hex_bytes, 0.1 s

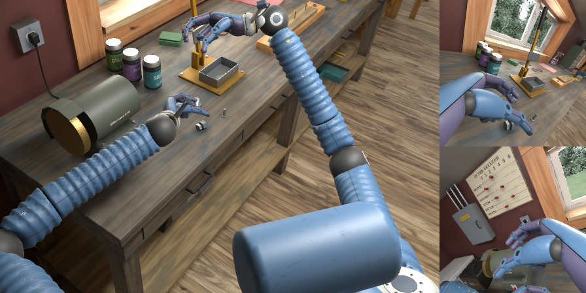R -26 601 1036, -66 28 -70, -74 -12 66, 53, tips 15 7 144, 24 75 142, 6 75 142, -9 32 70. L -13 840 1048, 72 42 55, 61 0 -80, 55, tips 15 -6 144, 23 -77 143, 6 -76 143, -9 -32 70. Camera 964, 4 69 72, 100 -6 0

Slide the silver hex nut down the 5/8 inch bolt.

8008007FF8008008008B580080080080080080080080080080080080081E80C7F4800800800871800800800800800800800800800800800800
